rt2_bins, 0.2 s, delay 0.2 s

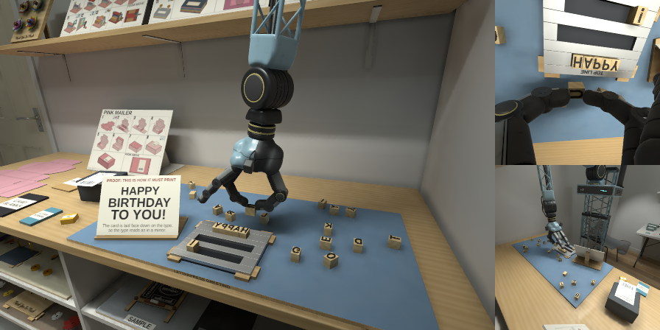R 556 -39 84, 2 16 -99, 7 98 16, 17, tips 0 -23 157, 30 114 166, 0 17 160, -30 114 166. Camera 16 -167 374, 92 22 -31, 23 -97 -3

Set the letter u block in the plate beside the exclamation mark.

0 103 147 128 129 128 188 232 128 128 128 128 128 128 128 128 128 128 128 128
